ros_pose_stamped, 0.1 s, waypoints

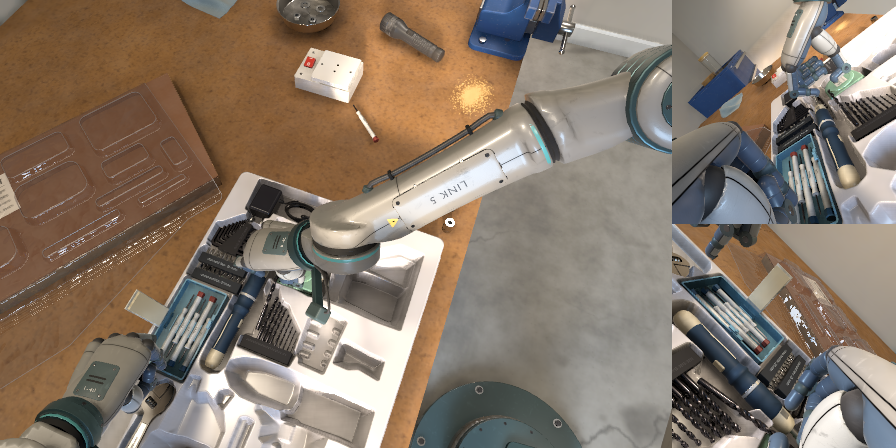R 655 27 89, 4 0 -100, 95 30 4, 8, tips 17 28 104, 18 66 105, 6 36 87, -9 32 78, -18 32 70. L 702 222 121, 7 -16 -99, -35 92 -17, 0, tips 22 -45 80, 18 -50 119, 6 -36 86, -9 -32 78, -20 -32 71. Camera 440 162 738, 25 -36 -90, -84 -54 -2
right_pose: {position: {x: 0.6549, y: 0.0274, z: 0.0890}, orientation: {x: 0.591, y: 0.806, z: 0.011, w: 0.016}}
right_gripper: {position: 0.0084}
right_thumb: {thumb_x: 0.0174, thumb_y: 0.0277, thumb_z: 0.1044}
right_index: {index_x: 0.0177, index_y: 0.0662, index_z: 0.1053}
right_middle: {middle_x: 0.0062, middle_y: 0.0360, middle_z: 0.0871}
right_ring: {ring_x: -0.0086, ring_y: 0.0315, ring_z: 0.0784}
right_little: {little_x: -0.0183, little_y: 0.0324, little_z: 0.0703}
left_pose: {position: {x: 0.7017, y: 0.2221, z: 0.1211}, orientation: {x: -0.181, y: 0.980, z: -0.084, w: 0.019}}
left_gripper: {position: 0.0000}
left_thumb: {thumb_x: 0.0216, thumb_y: -0.0451, thumb_z: 0.0798}
left_index: {index_x: 0.0177, index_y: -0.0497, index_z: 0.1191}
left_middle: {middle_x: 0.0062, middle_y: -0.0364, middle_z: 0.0864}
left_ring: {ring_x: -0.0091, ring_y: -0.0316, ring_z: 0.0781}
left_little: {little_x: -0.0197, little_y: -0.0318, little_z: 0.0712}

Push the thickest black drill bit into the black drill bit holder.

right_pose: {position: {x: 0.6549, y: 0.0274, z: 0.0873}, orientation: {x: 0.589, y: 0.808, z: 0.016, w: 0.022}}
right_gripper: {position: 0.0076}
right_thumb: {thumb_x: 0.0164, thumb_y: 0.0247, thumb_z: 0.1044}
right_index: {index_x: 0.0183, index_y: 0.0638, index_z: 0.1044}
right_middle: {middle_x: 0.0061, middle_y: 0.0360, middle_z: 0.0861}
right_ring: {ring_x: -0.0092, ring_y: 0.0309, ring_z: 0.0781}
right_little: {little_x: -0.0177, little_y: 0.0323, little_z: 0.0712}
left_pose: {position: {x: 0.7011, y: 0.2221, z: 0.1208}, orientation: {x: -0.183, y: 0.979, z: -0.086, w: 0.018}}
left_thumb: {thumb_x: 0.0211, thumb_y: -0.0452, thumb_z: 0.0795}
left_index: {index_x: 0.0177, index_y: -0.0500, index_z: 0.1196}
left_middle: {middle_x: 0.0061, middle_y: -0.0364, middle_z: 0.0873}
left_ring: {ring_x: -0.0091, ring_y: -0.0316, ring_z: 0.0779}
left_little: {little_x: -0.0196, little_y: -0.0318, little_z: 0.0715}
